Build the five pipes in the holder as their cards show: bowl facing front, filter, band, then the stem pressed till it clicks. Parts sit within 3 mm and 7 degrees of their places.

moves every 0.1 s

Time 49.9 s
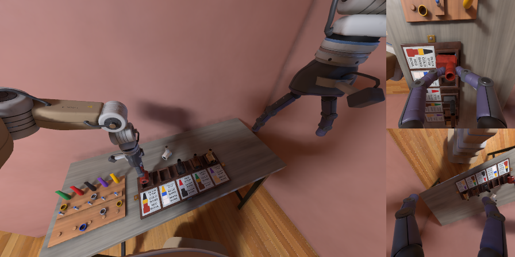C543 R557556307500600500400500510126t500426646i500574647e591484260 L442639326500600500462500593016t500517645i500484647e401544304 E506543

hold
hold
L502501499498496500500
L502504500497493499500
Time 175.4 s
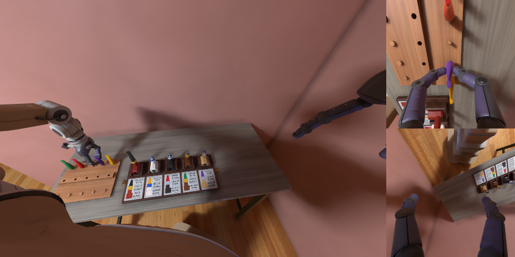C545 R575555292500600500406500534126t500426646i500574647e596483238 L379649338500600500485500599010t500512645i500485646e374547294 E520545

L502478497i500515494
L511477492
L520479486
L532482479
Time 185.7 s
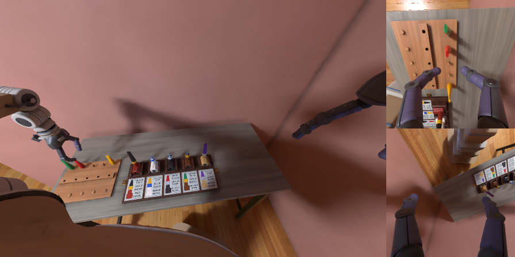C545 R575555292500600500406500534126t500426646i500574647e596483238 L357636336501600500485500599039t500528646i500473646e372545289 E520545

L453505488
L464503491
L476501493
L490499496
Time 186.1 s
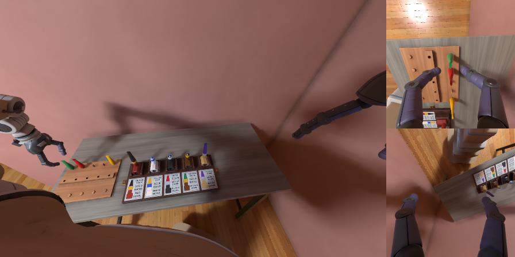C545 R575555292500600500406500534126t500426646i500574647e597483238 L341639333500600500486500599039t500528646i500473646e375547294 E520545

hold
hold
hold
hold
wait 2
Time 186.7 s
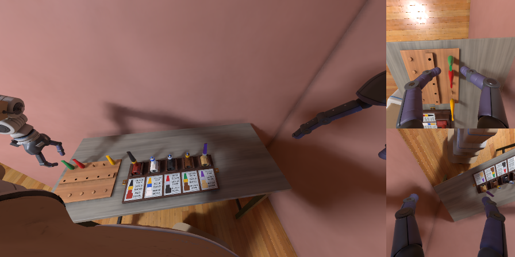C545 R575555292500600500406500534126t500426646i500574647e596483238 L340639333500600500486500599039t500528646i500473646e375547294 E520545

L503497498
L504497498
hold
hold
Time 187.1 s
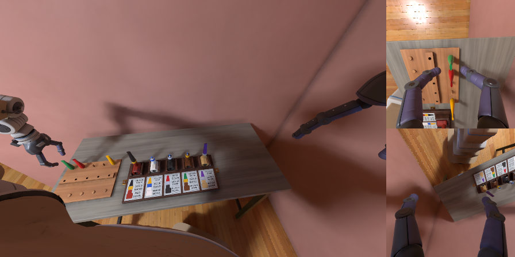C545 R575555292500600500406500534126t500426646i500574647e596483238 L341638332500600500486500599039t500528646i500473646e374547294 E520545

L502504498t500497500i500503500
L502512498t500495500i500504500
L501517498t500495500i500504500
L500520499t500495500i500504500e507515508
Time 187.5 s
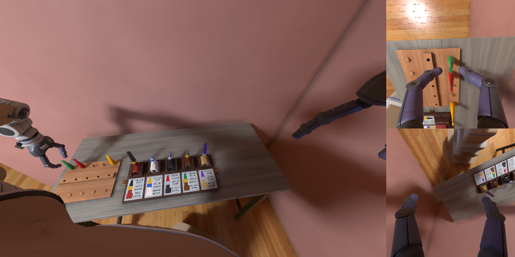C545 R575555292500600500406500534126t500426646i500574647e596483238 L341644332500600500486500599032t500524646i500476646e375549295 E520545

L501520499t500495500i500504500
L501518498t500495500i500504500
L501511499t500495500i500504500
L501506498t500495500i500504500
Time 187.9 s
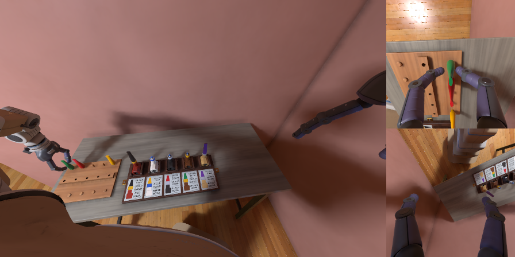C545 R575555292500600500406500534126t500426646i500574647e596483238 L341651332500600499486501599022t500518646i500480646e377554297 E520545

Lt500495500i500504500
Lt500495500i500504500
L501498499t500495500i500504500
L501497499500499500500t500499500i500501500
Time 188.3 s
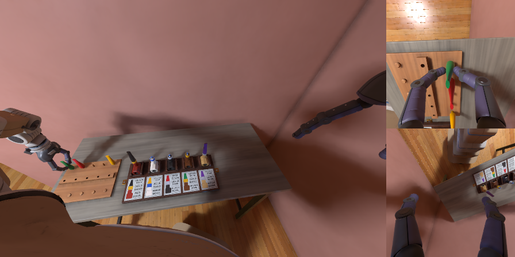C545 R575555292500600500406500534126t500426646i500574647e596483238 L341653333500600500486500599013t500513646i500483647e377554297 E520545

L501492498t500496498i500507497
L501486498t500492496i500514494
L501480498t500490495i500516493
L502476499i500515494
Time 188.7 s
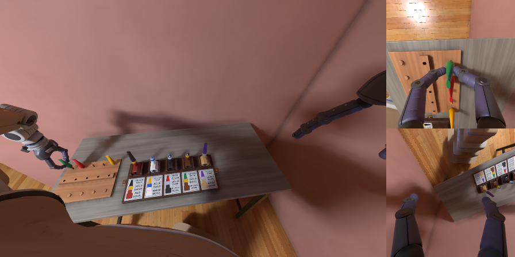C545 R575555292500600500406500534126t500426646i500574647e596483238 L341648333500600500485500599011t500512646i500485646e376552296 E520545

L507471502t500490496i500515494
L515466508
L527470515
L538475522
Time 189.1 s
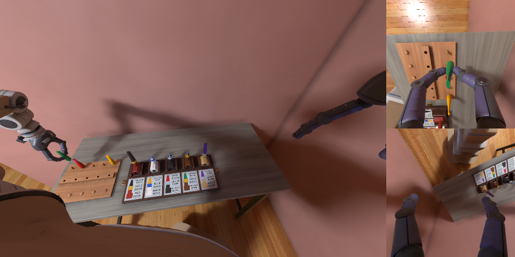C545 R575555292500600500406500534126t500426646i500574647e596483238 L347635337500600500485500599011t500512646i500485646e375546294 E520545

L544484526
L547492527
L550496525
L551497523
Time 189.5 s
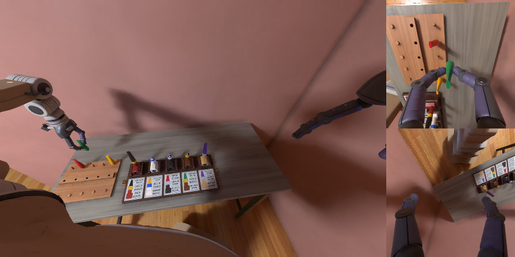C545 R575555292500600500406500534126t500426646i500574647e596483238 L366631349499600500485500599010t500512646i500485646e379544300 E520545

L551496521
L551496519e519495522
L552496516
L554495515
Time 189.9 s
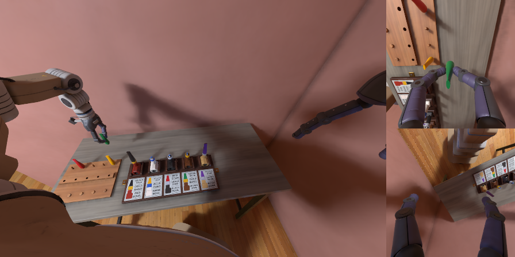C545 R575555292500600500406500534126t500426646i500574647e596483238 L389631359499600500485500599010t500512646i500485646e387542309 E520545

L554495511
L555495508e523494519
L554496505e524494518
L554495503e527496517
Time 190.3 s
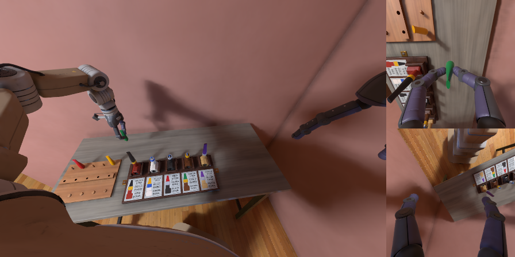C545 R575555291500600500406500534126t500426646i500574647e596483238 L412630363499600500485500599010t500512646i500485646e396541316 E520545

L556495499e528497516
L556495496e528493514
L556496493500501499500e530492513
L555495490
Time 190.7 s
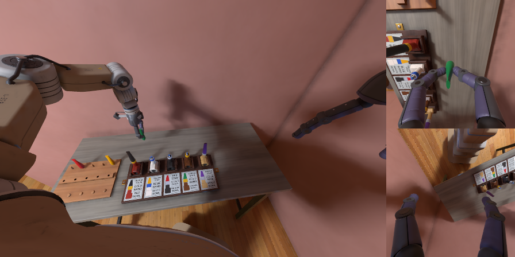C545 R575555291500600500406500534126t500426646i500574647e595483237 L434628363500600500485500599010t500512646i500485646e408537322 E520545

L556495487
L553496485e534495509
L552495482e534492507
L551495480
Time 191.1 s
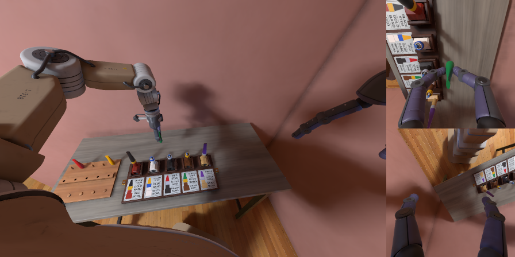C545 R574555291500600500406500534126t500426646i500574647e595483237 L460626357500600500486500599010t500512646i500485646e422535326 E520545

L551496477500500500500
L550496476e539494502
L548496475
L545497476
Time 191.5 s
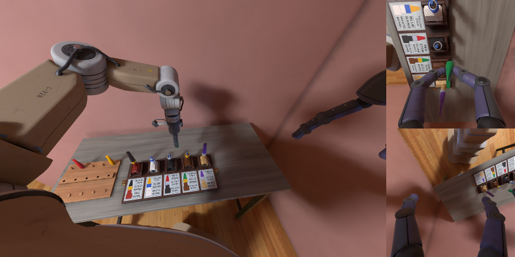C545 R574555291500600500406500534126t500426646i500574647e595483238 L483626347499600500486500599010t500512646i500485646e438533327 E520545

L533499480
L520499487
L509500493
hold
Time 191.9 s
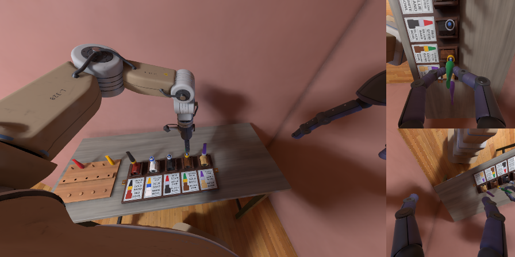C545 R574555291500600500406500534126t500426646i500574647e595483238 L493626342499600500485500599010t500512646i500485646e446534327 E520545

hold
L499498499
hold
hold
L498499499
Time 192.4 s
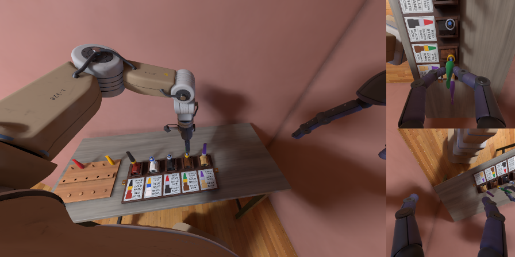C545 R574555291500600500406500534126t500426646i500574647e595483238 L493626342500600500486500599010t500512646i500485646e446534327 E520545

L497499499
L498499499
hold
hold
L499502500499500500500
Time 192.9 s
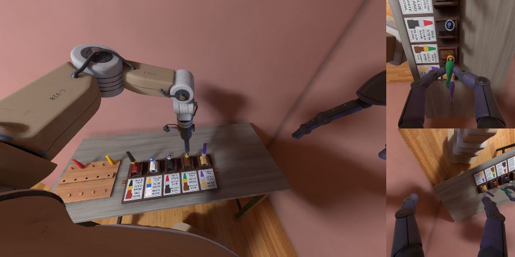C545 R574555291500600500406500534126t500426646i500574647e595483238 L493626342500600500486500599010t500512646i500485646e446535327 E520545

L499505501498499499500
L499506500
L499506499
L499508499
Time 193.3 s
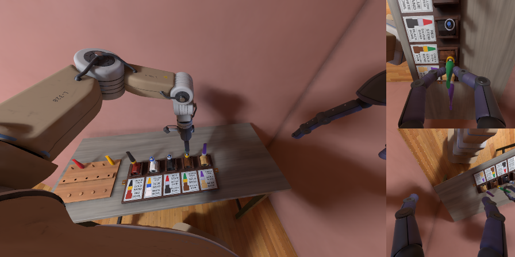C545 R574555291500600500406500534126t500426646i500574647e595483238 L492629342501600498485502599010t500512646i500485646e446537327 E520545

L499509499
L499509498
L499507499
hold
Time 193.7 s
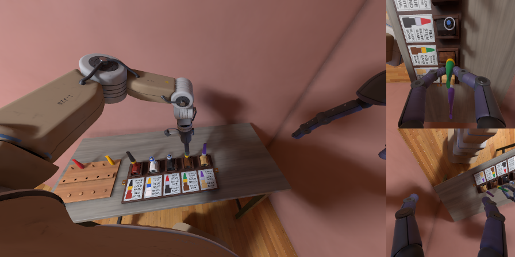C545 R574555291500600500406500534126t500426646i500574647e595483238 L492633342501600498485502599010t500512646i500485646e446540327 E520545

hold
hold
hold
Lt500495498i500508498
L500499499500499500500t500499500i500501500
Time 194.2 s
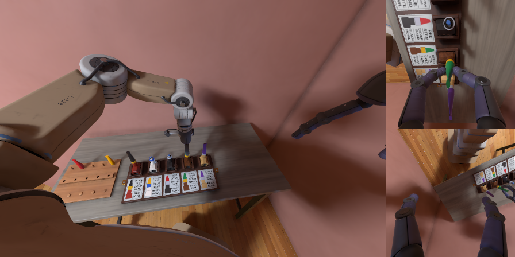C545 R574555291500600500406500534126t500426646i500574647e595483238 L492633343501600498485502599011t500512646i500484646e446540327 E520545

Lt500502500i500498500
L500500498500499500500t500504500i500496500
L499505498t500513500i500489500
L499511498t500516500i500488500
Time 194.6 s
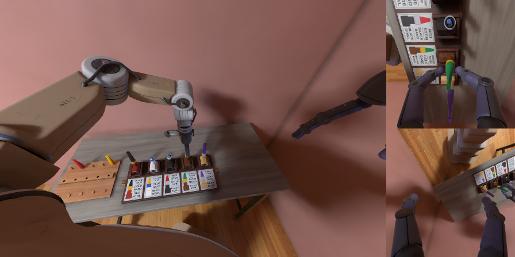C545 R574555291500600500406500534126t500426646i500574647e595483238 L492635342501600498483502599028t500521646i500477646e446541327 E520545

L500516498501501501500t500511500i500493500
L500521497t500504500
L499521498501501500500
L499519498
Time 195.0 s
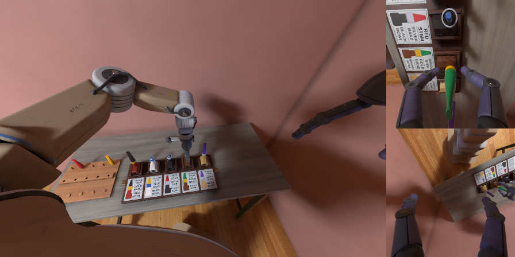C545 R574555291500600500406500534126t500426646i500574647e595483238 L492644342500600498485501599040t500529646i500473646e448546327 E520545

L499514498501500500500
L500511499
L499510499501500500500
L498512498
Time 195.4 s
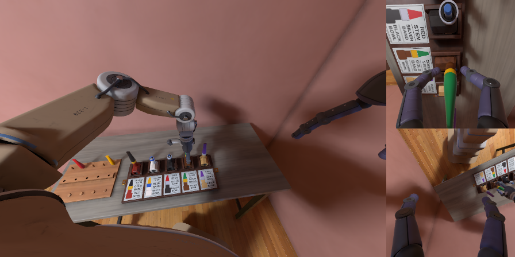C545 R574555292500600500406500534126t500426646i500574647e595483238 L493648343500600500485500599040t500528646i500472646e450549327 E520545

L497512498500500500500
hold
hold
hold
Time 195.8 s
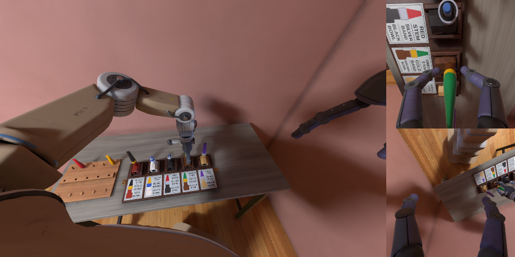C545 R575555292500600500406500534126t500426646i500574647e595483239 L493648343500600500485500599040t500528646i500472646e450550327 E520545

L497502497
L497491497
L497472498e495480502
L495454499e491466502
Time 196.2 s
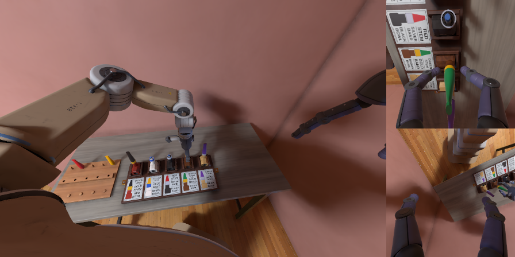C545 R574555292500600500406500534126t500426646i500574647e595483237 L492640342500600500485500599040t500528646i500472646e448545327 E520545

L488449499e484466501
L478451501
L464468504
L451483507
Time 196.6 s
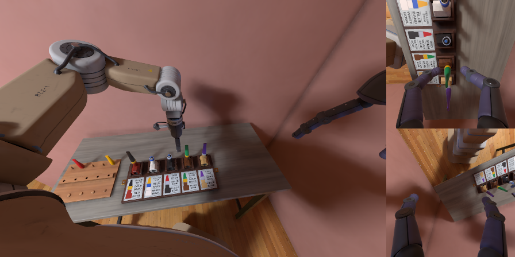C545 R574555291500600500406500534126t500426646i500574647e595483238 L483624344500600501485499599040t500528646i500472646e436533328 E520545

L444493507
L444496505
L444496503
L446496502
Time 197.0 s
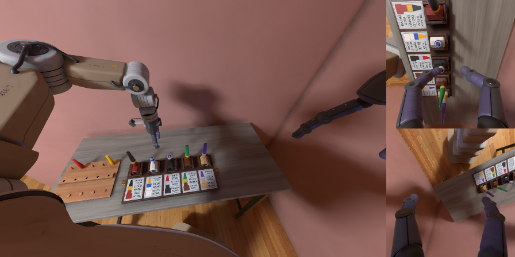C545 R574555291500600500406500534126t500426646i500574647e595483237 L459622346501600500485500599040t500528646i500472646e415531324 E520545

L445497502e459497484
L445497501
L446497499500501501500
L445498498
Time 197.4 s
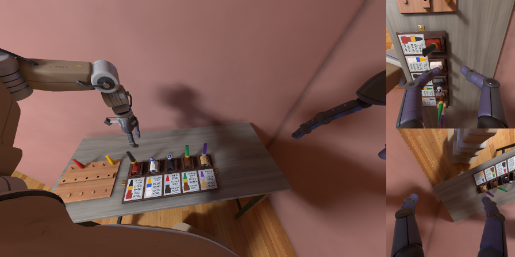C545 R574555292500600500406500534126t500426646i500574647e596483238 L432621347500600500485500599040t500528646i500472646e396532315 E520545

L445502497
L447506496
L448510495
L448513494
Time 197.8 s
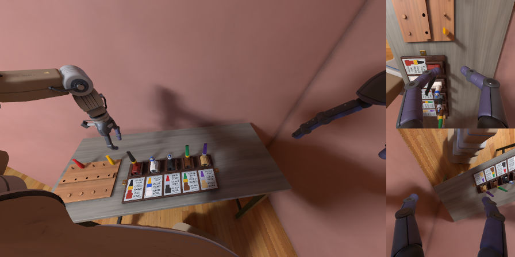C545 R575555292500600500406500534126t500426646i500574647e596483238 L408625346501600500485500599040t500528646i500472646e383536305 E520545

L448514493
L448514492
L448512490
L448511489
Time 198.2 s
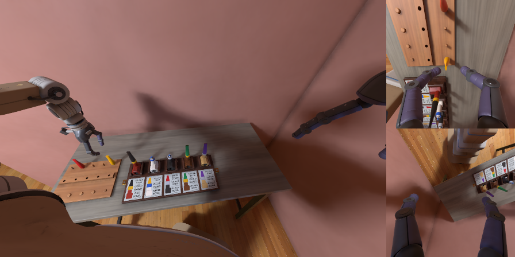C545 R575555292500600500406500534126t500426646i500574647e596483238 L385632342501600500485500599040t500528646i500472646e375542295 E520545

L449509488
L449508487
L450508486
L453508486
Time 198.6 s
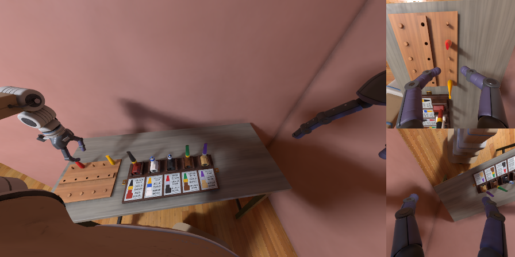C545 R575555292500600500406500534126t500426646i500574647e596483238 L362637337501600500485500599040t500528646i500472646e371545289 E520545

L465505489
L478502493501501501500
L490500496
hold
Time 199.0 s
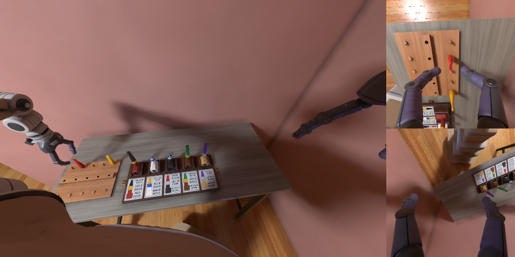C545 R575555292500600500406500534126t500426646i500574647e596483238 L353638334500600500486500599040t500528646i500472646e371546288 E520545

L501498499
hold
L501499498t500495500i500504500
L501505498
L501511498t500495500i500504500
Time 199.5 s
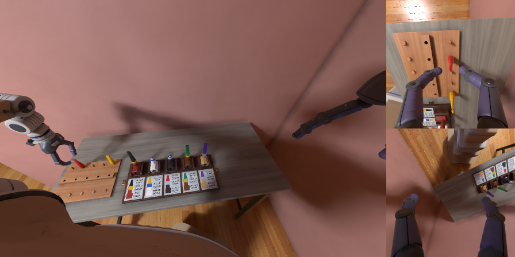C545 R575555292500600500406500534126t500426646i500574647e596483238 L353640334500600500486500599032t500524646i500476646e371546289 E520545

L501516499500500500500t500495500i500504500
L501520499t500495500i500504500
L501520499t500495500i500504500
L500517498t500495500i500504500e505510508
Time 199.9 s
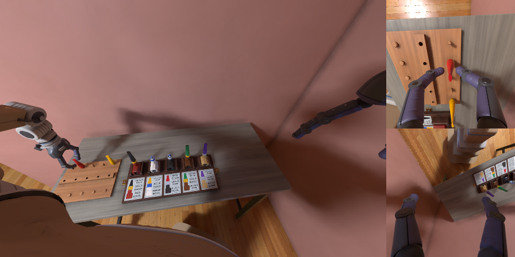C545 R575555292500600500406500534126t500426646i500574647e596483238 L353650334500600500486500599021t500518646i500480646e374548292 E520545

L500512498t500495500i500504500e504510505
L501506498t500495500i500504500
L501502499t500495500i500504500
L501499499500499500500t500497500i500504500
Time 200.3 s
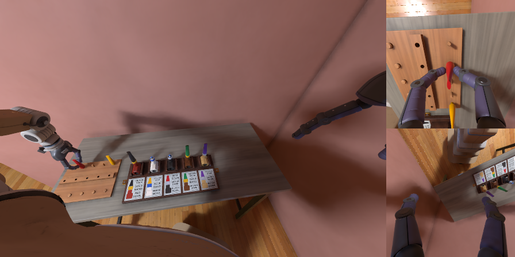C545 R575555292500600500406500534126t500426646i500574647e596483238 L353653335500600500486500599013t500513646i500483647e374551294 E520545

Lt500498499i500503499
L501497498t500494497i500509497
L500492498t500490495i500515494
L500486499t500489495i500516493
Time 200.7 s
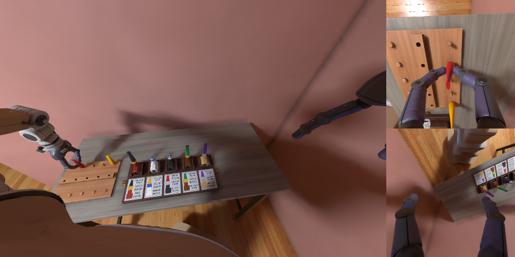C545 R575555292500600500406500534126t500426646i500574647e596483238 L353651334500600500485500599011t500512646i500485646e374550293 E520545

L501481498
L504477499
L511476501
L522478504
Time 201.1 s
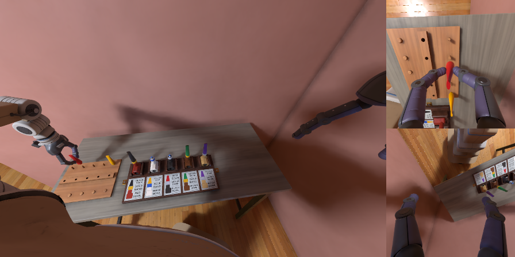C545 R575555292500600500406500534126t500426646i500574647e596483238 L356642335500600500485500599010t500512646i500485646e372547290 E520545

L534480508
L545482511
L549483511
L549484510
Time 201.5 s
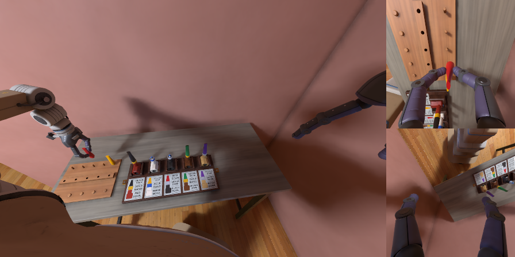C545 R575555292500600500406500534126t500426646i500574647e596483238 L375635341499600500485500599010t500512646i500485646e372546290 E520545

L549484509
L549484507
L550485505
L550486504e515492520
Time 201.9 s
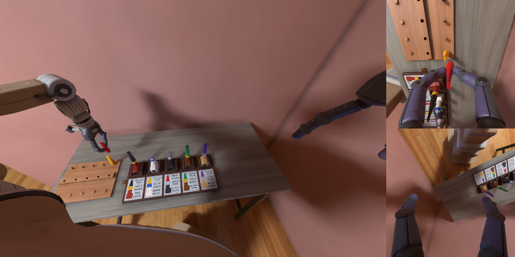C545 R575555292500600500406500534126t500426646i500574647e596483238 L396629344499600500485500599010t500512646i500485646e376544297 E520545

L551486503e519487522
L552486502e522482524
L550487500e523482523
L551487500e527483524
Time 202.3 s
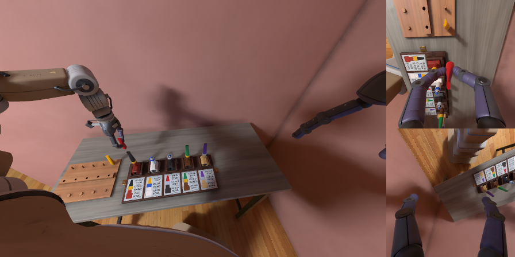C545 R575555292500600500406500534126t500426646i500574647e596483238 L418624346499600500485500599010t500512646i500485646e385537307 E520545

L551491498e528487523
L552496496e531493523
L551501494e533497522
L552503493e536497521
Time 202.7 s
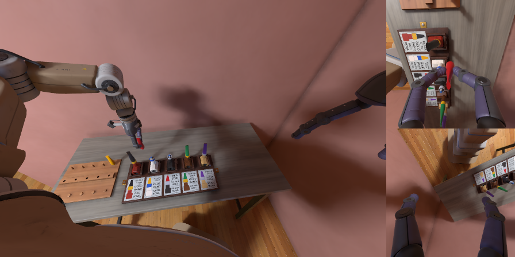C545 R575555292500600500406500534126t500426646i500574647e596483238 L438623345499600500485500599010t500512646i500485646e398533317 E520545

L551503492
L552503490
L549503489
L546503489
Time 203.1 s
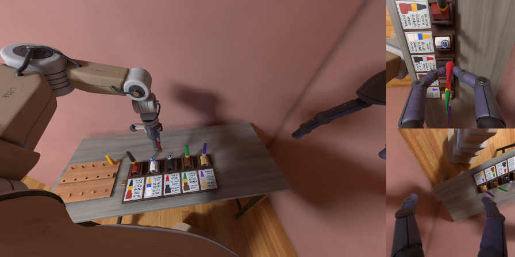C545 R574555292500600500406500534126t500426646i500574647e595483238 L460625341500600500485500599010t500512646i500485646e415533324 E520545

L534502492
L522500494
L510499497
L502499498
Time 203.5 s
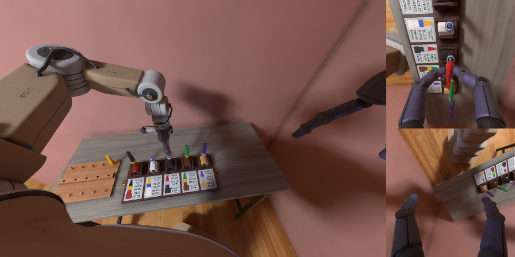C545 R574555291500600500406500534126t500426646i500574647e595483238 L471626339500600500485500599010t500512646i500485646e424534327 E520545

hold
hold
L498502499499501499500
L497505500
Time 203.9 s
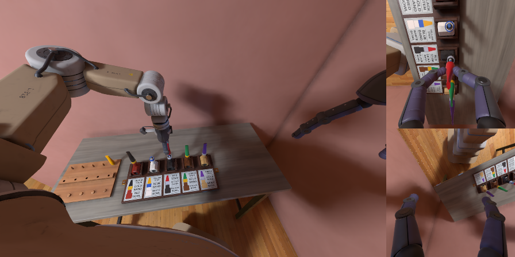C545 R574555292500600500406500534126t500426646i500574647e595483238 L470627339501600499486501599010t500512646i500485646e423535327 E520545

L498506500499500500500
L499506499
L500508499
L500509499
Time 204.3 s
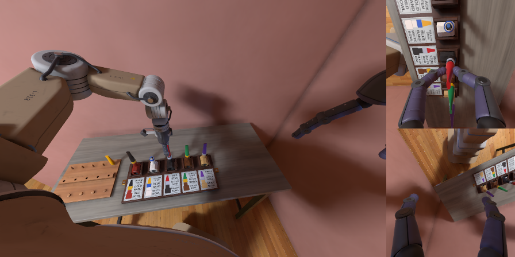C545 R574555291500600500406500534126t500426646i500574647e595483238 L470631339500600498486502599010t500512646i500485646e423537327 E520545

L500508499
L500506499
L500503499
hold
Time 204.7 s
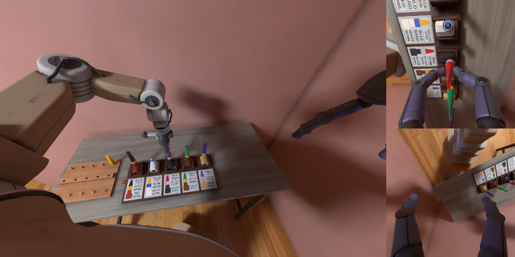C545 R574555291500600500406500534126t500426646i500574647e595483238 L470633340501600498486502599010t500512646i500485646e424539327 E520545

hold
Lt500492497i500512495
L500499498500499500500t500497499i500504499
Lt500501500i500499500
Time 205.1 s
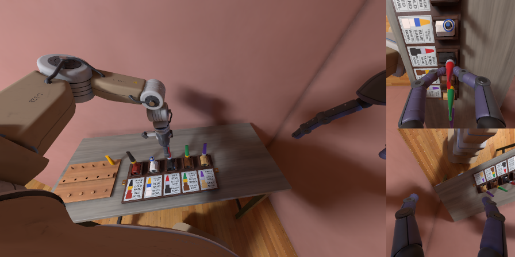C545 R574555291500600500406500534126t500426646i500574647e595483238 L470633340501600498485502599012t500512646i500484646e424539327 E520545

L500500498500499500500t500503500i500497500
L500505498t500505500i500495500
L500511498501500500500t500516500i500486500
L501517498t500514500i500490500
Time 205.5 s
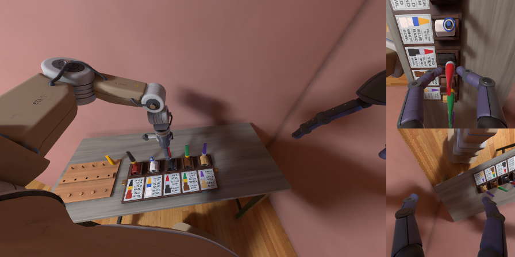C545 R574555292500600500406500534126t500426646i500574647e595483238 L470637339500600498485502599032t500524646i500475646e424541327 E520545

L501520498501501500500t500508500i500494500
L500521498
L501518498
L500515499501500500500e508507501
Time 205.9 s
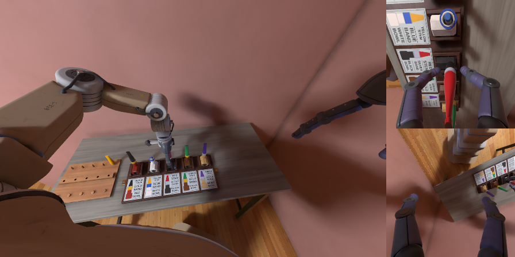C545 R574555291500600500406500534126t500426646i500574647e595483238 L470645339500600499485501599039t500528646i500472646e426547327 E520545

L500512499e505506500
L500509499501500500500e504507500
L499511497
L498511498
